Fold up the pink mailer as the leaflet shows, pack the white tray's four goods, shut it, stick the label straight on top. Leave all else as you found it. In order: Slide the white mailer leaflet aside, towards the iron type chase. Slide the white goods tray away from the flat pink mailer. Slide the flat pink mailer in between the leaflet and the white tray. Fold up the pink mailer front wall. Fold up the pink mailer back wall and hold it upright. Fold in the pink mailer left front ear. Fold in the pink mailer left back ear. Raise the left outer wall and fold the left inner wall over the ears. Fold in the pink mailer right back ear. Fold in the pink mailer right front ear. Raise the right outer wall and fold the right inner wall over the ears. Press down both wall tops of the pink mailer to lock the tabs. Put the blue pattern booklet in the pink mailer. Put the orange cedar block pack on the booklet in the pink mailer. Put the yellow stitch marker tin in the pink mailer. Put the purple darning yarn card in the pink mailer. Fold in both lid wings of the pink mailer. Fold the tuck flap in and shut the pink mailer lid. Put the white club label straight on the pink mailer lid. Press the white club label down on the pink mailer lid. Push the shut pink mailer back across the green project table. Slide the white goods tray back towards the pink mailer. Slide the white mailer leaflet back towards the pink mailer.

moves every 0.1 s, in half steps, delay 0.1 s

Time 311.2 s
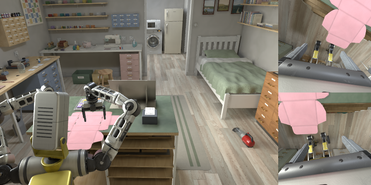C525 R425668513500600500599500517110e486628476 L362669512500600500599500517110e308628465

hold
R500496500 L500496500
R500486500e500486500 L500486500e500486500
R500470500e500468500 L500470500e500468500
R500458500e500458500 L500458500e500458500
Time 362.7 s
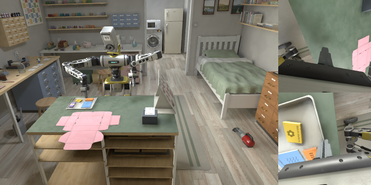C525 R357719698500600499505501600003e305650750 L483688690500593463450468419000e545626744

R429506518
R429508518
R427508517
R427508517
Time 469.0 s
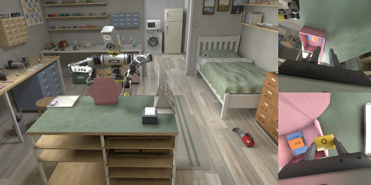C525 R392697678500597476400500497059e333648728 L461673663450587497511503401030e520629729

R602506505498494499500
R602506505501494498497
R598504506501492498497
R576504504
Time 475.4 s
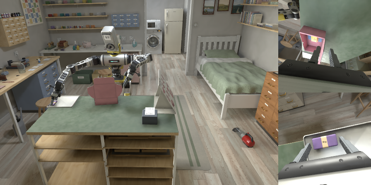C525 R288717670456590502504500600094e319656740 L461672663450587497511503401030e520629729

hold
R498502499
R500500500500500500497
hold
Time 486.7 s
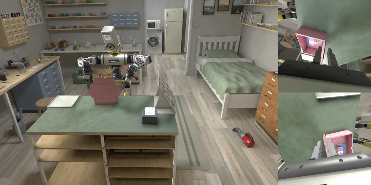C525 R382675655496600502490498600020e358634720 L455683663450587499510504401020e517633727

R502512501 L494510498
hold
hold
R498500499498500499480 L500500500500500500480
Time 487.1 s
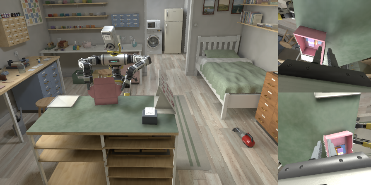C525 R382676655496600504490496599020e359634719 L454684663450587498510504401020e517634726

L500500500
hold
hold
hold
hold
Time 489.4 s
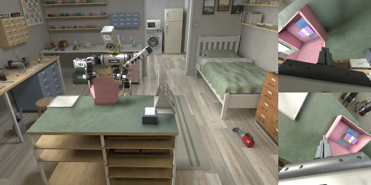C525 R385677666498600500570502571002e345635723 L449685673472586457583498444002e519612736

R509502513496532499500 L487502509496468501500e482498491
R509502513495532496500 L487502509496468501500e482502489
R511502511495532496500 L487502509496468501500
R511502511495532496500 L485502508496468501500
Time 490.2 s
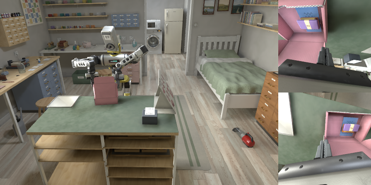C525 R390678671500600494595502531002e340636725 L443686676495581442599498488002e506610732

R512504510493532496500 L486504506493468502500
R512504508493532494500 L486504505493468504500
R512504508493530494500 L485504502493470504500e453496491
R511506507491528493500 L487504503493472504500
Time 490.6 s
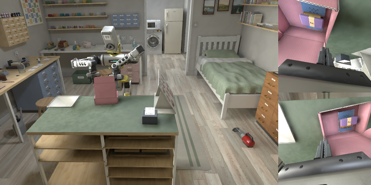C525 R392678673501599488600500508002e338637726 L440686677507578437599500512002e497609729

R508508510485520494500 L490508508487480503500
R502512515478510496500e466502520 L495512511481490501500
R497516518474502497500e460502524 L499514512476498497500
R495518519473498499500 L501516513476502496500
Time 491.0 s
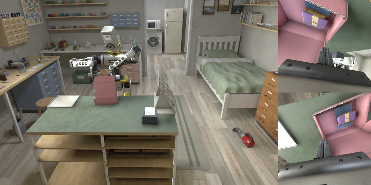C525 R393681676503597474600497499002e332637730 L439689679513568427598504521002e489609728

R495522519473494499500 L503518513475506493500
R495522517473492501500 L503518513475508493500
R493522517473492501500 L503518511475506493500e477526487
R494524515473492501500 L501520511475506493500e483540481
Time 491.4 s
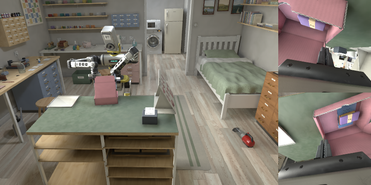C525 R392685680504589455600498505002e324641735 L439692681511551415599503515002e484613726

R496524513475494501500 L502518509477506494500
R497520512477496500500 L502516507479504494500
R497518510481496501500 L501512504485502496500
R498514506485498500500 L501510504488502497500
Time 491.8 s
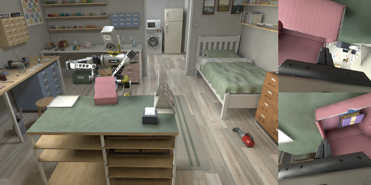C525 R391689683506580440600500509002e320644739 L440696683510536407599501511002e479620723

R499508504492498500500 L501506502494502498500
L500504500498502499500
L500502500
L500500500
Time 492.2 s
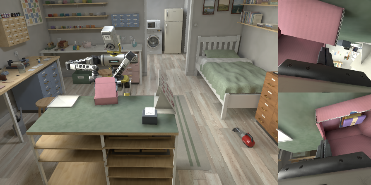C525 R391690683506578438599500510002e319645740 L440697683509532406600500510002e477622722

hold
hold
R500500500498500499514
hold
hold
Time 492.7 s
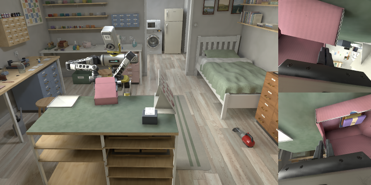C525 R391690683506578437599500510016e319645740 L440697683509533406600500510002e477622723

hold
R499496504
R499486512
R497472520
R491460526
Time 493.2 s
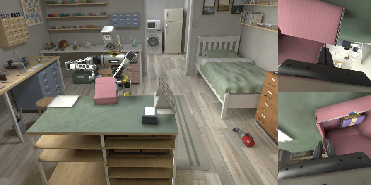C525 R391688685506577437599500510016e318644741 L440697683509533406600500510002e477622723

R482456528
R469454523e474476534
R465454515503492505500
R471452507505478512500
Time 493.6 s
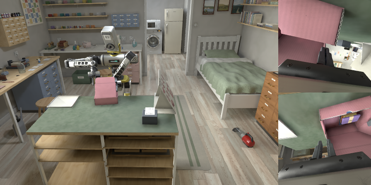C525 R386679690506578437599501511016e313640748 L440697683509533406600500510002e477622722

R482456497507466519503
R495466488508458523500
R502472484508452525503
R504474485508452525500
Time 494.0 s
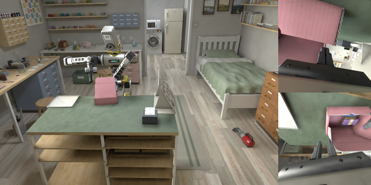C525 R383670689511582444592513537021e312636750 L440697683509533406600500510002e477622722

R504474487508452525500
R504476485510452525500
R502474484509452527503
R502474484507452527500
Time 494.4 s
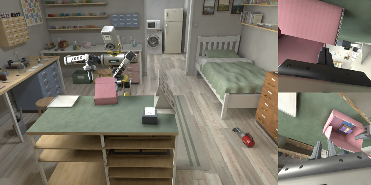C525 R384664686514588454569525568024e316633745 L440697683509533406600500510002e477622722

R502474486508452525500e524476480
R500474485508454525500
R500474485508454525504
R500476484508452525500
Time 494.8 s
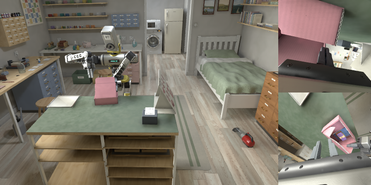C525 R384659683511593464535530589028e322628741 L440697683509533406600500510002e477622722

R506476485510452525504
R516476486507452527500
R540484490505462520509
R569498496503480511500
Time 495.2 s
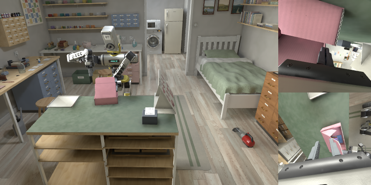C525 R387653680504596473497527596041e331624734 L440697683509533406600500510002e477622722

R583514500501494504505
R580528503
R561536504
R536536504
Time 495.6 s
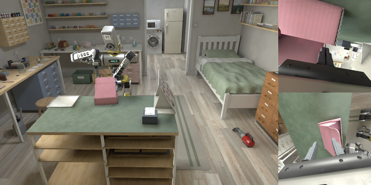C525 R403657680502597474490526596046e342624728 L440697683509533406600500510002e477622722

R516528500e507504496
R506514500
R502504501
hold
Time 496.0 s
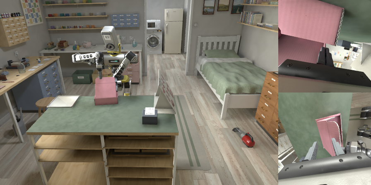C525 R407662680502596474491526596046e343624727 L440697683509533406600500510002e477622723

hold
R500500500
hold
R500506506
R499518518
R499532527
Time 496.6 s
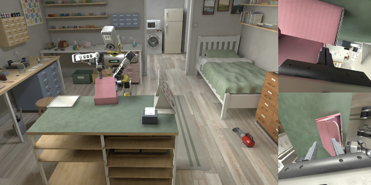C525 R407663681503596474491526596046e342625727 L440697683509533406600500510002e477622723

R498544529
R498554522 L500498500500500500500
R499564510
R502564494
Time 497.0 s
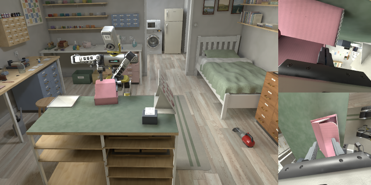C525 R406672686502596474491527596046e339629728 L440697683509532406600500510002e477622722

R503558480
R503548474
R503538476
R501526482
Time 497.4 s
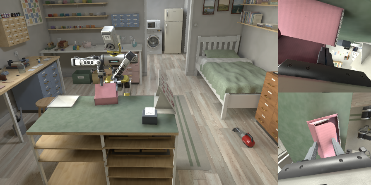C525 R407682682503597474491526596046e340634726 L440697683509533406600500510002e477622723

R501516488
R500512494502500501497
R501510498502500501509
hold
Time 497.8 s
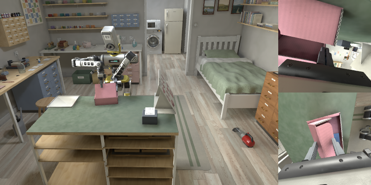C525 R407684680503596474491526596045e340635726 L440697683510533406599499510002e477622722

hold
hold
hold
hold
L498498501499500502513
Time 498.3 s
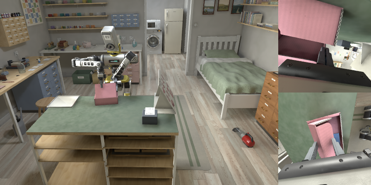C525 R407684680502596474491526596046e341635725 L440697683510533406599499510002e477622722

hold
hold
hold
L500500508
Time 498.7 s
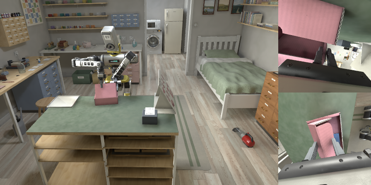C525 R407684681502596474491526596046e341635725 L440696683509533406599500510015e477622723

L499494527
L496486545
L495480557e484488506
L495480555501500498500e481486507
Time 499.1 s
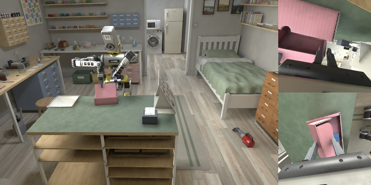C525 R407684681502596474491526596046e341635725 L439694692509533406600500510015e475620723

L499482548503502497500
L508488531508504494503
L522492512513504489500
R499512502498500499500 L536492497521508485503
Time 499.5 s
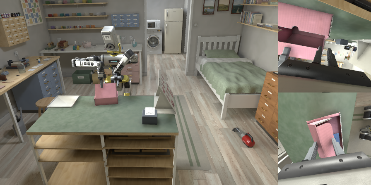C525 R407684681502596474491526596046e341635725 L441690699509538408600495507018e477616725

R498520508492498500500 L550490493529512479500
R498532514486498498500 L562490486533516472503e594436543
R497540518484498498500 L572488472534518466500e609450549
R497542518484500498500 L575488452525520463500e620488537
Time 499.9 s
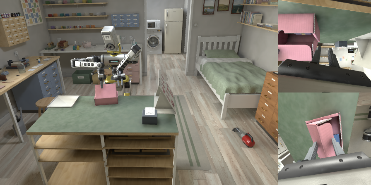C525 R407689684504593464490536593046e337637727 L454688696509556418596475493024e497604733

R498544516484500500500 L573490431512520464500e610524522
R498540514496500501503 L567494417504520464503e592542513
R497530510512500501500 L563494414499520465500e578550509
R498524506526500503504 L563494414495520465500e568554508
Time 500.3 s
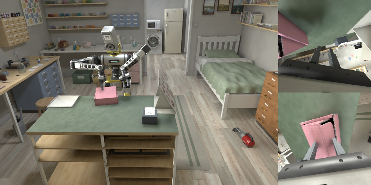C525 R406696687504592461490540591050e335640728 L468686679512558419584451477027e519612736

R499522504536500504500 L563494414495520465500e559554510
R499520502540500505508 L561494413495520465500e551554512
R499518502540500505500 L561492413495520465500e541554509
R499516504540500505503 L561492413497520466503e535552508
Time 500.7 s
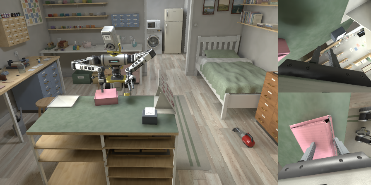C525 R406699687501599487489513598062e340641725 L482685660514551415565431469027e530623739

R499516502538500504500 L561492413497520466500e524548503
R500514500534500503500 L561494413495520465500e513536499
R501510498526500503500 L559494413495520465500e504528495
R501508498516500502500 L557492414497520466500e498524491
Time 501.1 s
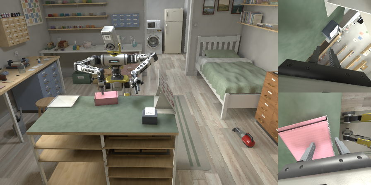C525 R406702688499599511489489599065e347644722 L496683641514545412540416463030e534632739

L557492414496520468500e492524485
L556494412496520468503e483520481
R500506500502500501500 L556496412497520466500e474522474
L549510420496518468500e471536471
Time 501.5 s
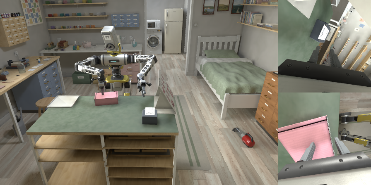C525 R406702688498599513489486598065e348644721 L509682622512540409513409461033e530636735

L540536436495516474500e472550474
L526552459497512482500e480556482
L509548484
L496536499
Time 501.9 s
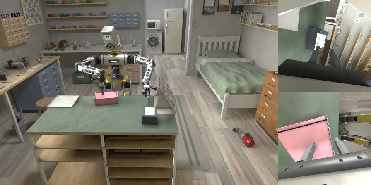C525 R406702688498599514489486598065e348644721 L516691613509537408497407463033e526647731

L496518501500500500500
L498508499
hold
hold
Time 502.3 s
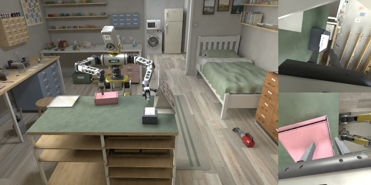C525 R406702688498599514489486598065e348644721 L516693614510537408497407463033e526649730

L498500499
hold
R500500500 L500508492
R500490500 L504520478
R497476497502500501497 L505530466500498500497
